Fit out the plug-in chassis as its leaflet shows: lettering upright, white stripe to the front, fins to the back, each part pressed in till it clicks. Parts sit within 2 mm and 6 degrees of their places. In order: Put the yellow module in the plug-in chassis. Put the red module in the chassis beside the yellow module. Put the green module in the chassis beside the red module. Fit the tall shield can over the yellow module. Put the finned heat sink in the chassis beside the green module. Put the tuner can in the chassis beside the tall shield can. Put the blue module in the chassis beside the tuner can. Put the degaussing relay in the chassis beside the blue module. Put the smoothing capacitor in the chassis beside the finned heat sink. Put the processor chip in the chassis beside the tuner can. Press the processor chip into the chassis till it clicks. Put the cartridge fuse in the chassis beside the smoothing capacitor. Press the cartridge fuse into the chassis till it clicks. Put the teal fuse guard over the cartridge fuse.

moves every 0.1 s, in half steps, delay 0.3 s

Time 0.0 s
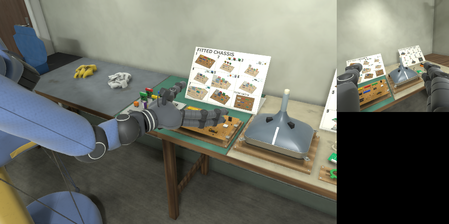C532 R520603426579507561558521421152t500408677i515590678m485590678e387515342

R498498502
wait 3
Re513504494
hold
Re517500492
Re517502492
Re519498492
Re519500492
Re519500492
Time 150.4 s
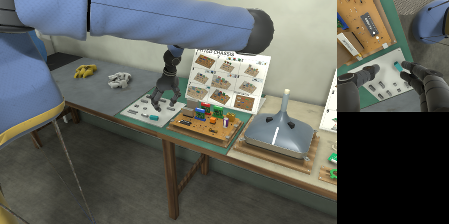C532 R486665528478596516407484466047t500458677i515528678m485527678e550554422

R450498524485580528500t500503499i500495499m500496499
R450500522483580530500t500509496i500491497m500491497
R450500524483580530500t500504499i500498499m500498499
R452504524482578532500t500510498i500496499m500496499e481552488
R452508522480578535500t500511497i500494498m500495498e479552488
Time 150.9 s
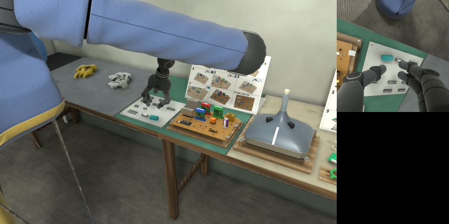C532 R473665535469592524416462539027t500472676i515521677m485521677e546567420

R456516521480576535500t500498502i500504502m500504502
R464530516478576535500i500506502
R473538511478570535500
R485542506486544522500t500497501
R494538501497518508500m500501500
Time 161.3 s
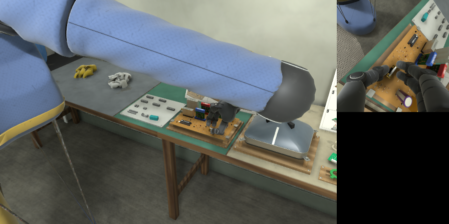C532 R543675491467590529497468595024t500475676i515521678m485523678e552563365

R487496493471514473500t500501500
R485496496473512475500
R487496493475512479500e508486568
R489494495482508482500e509476561
R494496497486506487500e507478547
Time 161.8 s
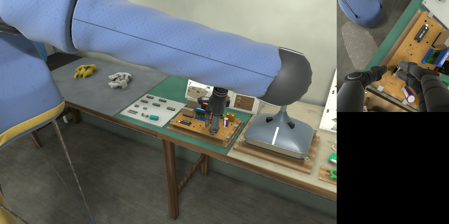C532 R540674488490599510505491599026t500475677i515523678m485524678e554560377

R496496498
hold
hold
hold
hold
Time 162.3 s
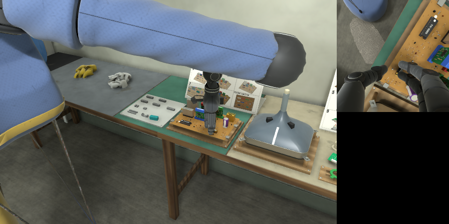C532 R540673487499600501509500600026t500475676i515523678m485524678e556556386

R494500503e501496508
R494504503e501492512
R494506503500500498500e503486512
R496508500e503488510
R496510500
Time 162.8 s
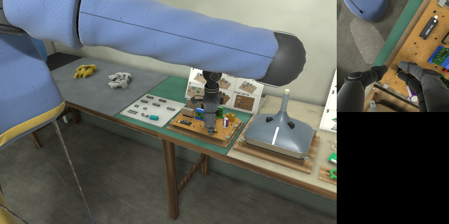C532 R539674488499600500509500600026t500475676i515523678m485524678e556555387

R498514498
R498518496
R498518498m500506503
Rm500508504
Rm500512505
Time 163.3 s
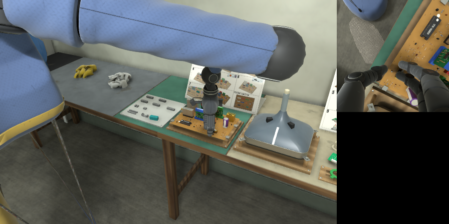C532 R539676488501600501509499600023t500475676i515523678m485518675e556554389

Rm500514506
R498508498m500517507
R498498498m500518507
R498486500m500520508
R498474502m500520507
R498466504m500519505
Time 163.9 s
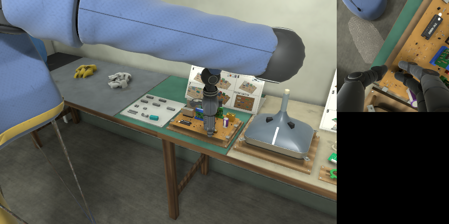C532 R539677487501600501509499600022t500475676i515523678m485516676e556554388

R498464502m500515503e506476503
R496468500m500499499e507472507
R496478500m500490497e504480504
R496490498m500488496
hold
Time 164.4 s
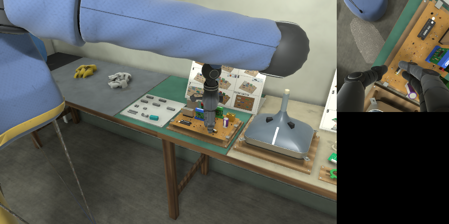C532 R539670488500600500509500600032t500475676i515523678m485536682e558549388

hold
hold
Rm500499500
R494498503
R484498516e501492524
R473498531e503480542
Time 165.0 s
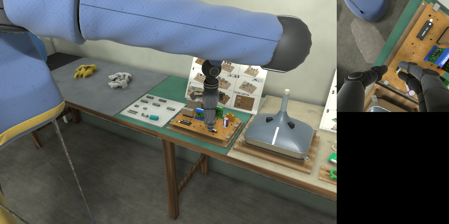C532 R539669488500600500509500600026t500475677i515523678m485525678e558548388

R474496533e501484544
R480496522
R489496509
hold
hold
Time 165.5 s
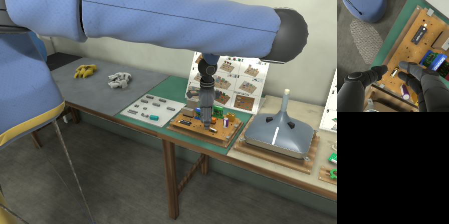C532 R535669493500600500509500600026t500475677i515523678m485524678e558545396

hold
hold
R495508493
R494520483
R496522482
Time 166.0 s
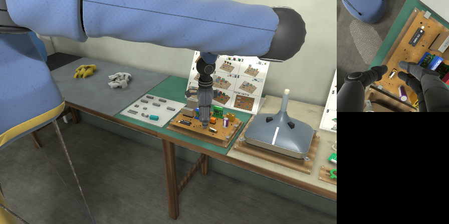C532 R534669494500600500509500600026t500475677i515523678m485524678e558545397

R501516490
R501510494
R502508496
R504502496
R504500496
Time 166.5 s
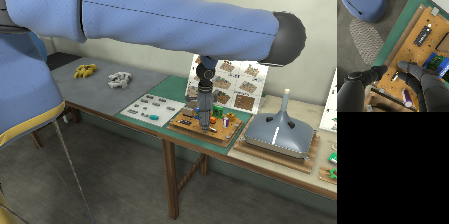C532 R534674491500600500509500600026t500475677i515523678m485524678e557548394

R505500493
R506502495m500499500
R509502493
R511500493m500497499
R513502492
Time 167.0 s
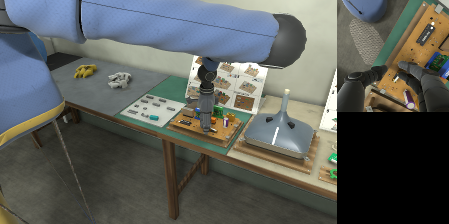C532 R535675490500600500508500600027t500475677i515523678m485526679e557548393

R507504493m500493498
R503508494
R501512492m500491498
R501516492m500490498
R501520492
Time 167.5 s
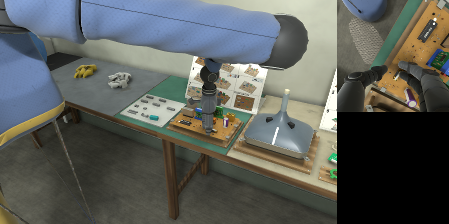C532 R537675489500600501509499600028t500475677i515523678m485528679e558548392

Rm500489499
hold
R501518488m500489500
R501516488
R501506488m500489500
